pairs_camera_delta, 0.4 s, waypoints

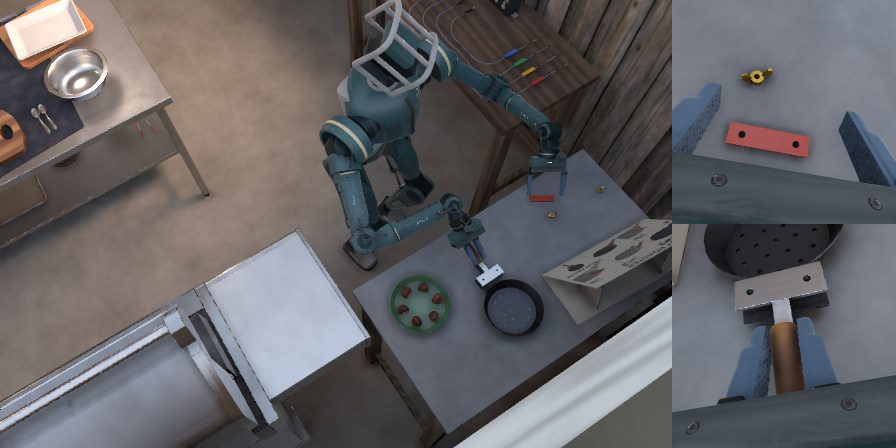R 466 112 1983, 48 85 24, -84 52 -18, 23. L 718 -109 2077, 1 97 26, -100 0 6, 98. Base. Camera 2849, -6 -41 -91

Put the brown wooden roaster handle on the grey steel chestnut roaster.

R: position x=+1 y=+7 z=+16 rotation rx=-0.2 ry=-0.2 rz=-0.5 grip=-23 | L: position x=+0 y=+0 z=+0 rotation rx=-0.1 ry=+0.0 rz=-0.2 | base forward=+0 left=+0 turn_left=+0.0
